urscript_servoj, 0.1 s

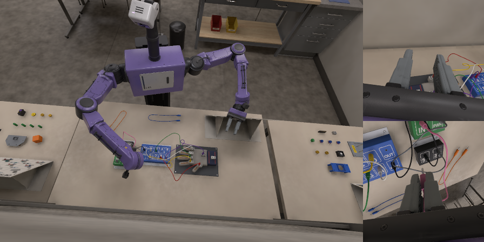R joints 106 28 66 72 63 140 1, 509 -212 1014, -46 -21 -86, -18 -93 32, 10. L joints 68 107 106 123 -16 -20 116, 514 352 1118, 81 -54 -24, -55 -83 0, 36. Torso joints 766. Base. Camera 837 -43 1960, -45 14 -88, 20 98 6
servoj([1.8567, 0.4846, 1.1476, 1.2551, 1.1076, 2.4381, 0.0197]) # right
rq_move(227) # right
servoj([1.1913, 1.8679, 1.8524, 2.1528, -0.2807, -0.3531, 2.0186]) # left
rq_move(157) # left
set_torso([0.766])
set_base([0.000, 0.000, 0.0000])

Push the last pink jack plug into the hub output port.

servoj([1.7076, 0.4243, 1.2115, 1.1514, 1.2133, 2.3809, -0.0959]) # right
rq_move(254) # right
servoj([1.1901, 1.8664, 1.8540, 2.1523, -0.2821, -0.3530, 2.0199]) # left
set_base([0.000, 0.000, 0.0005])
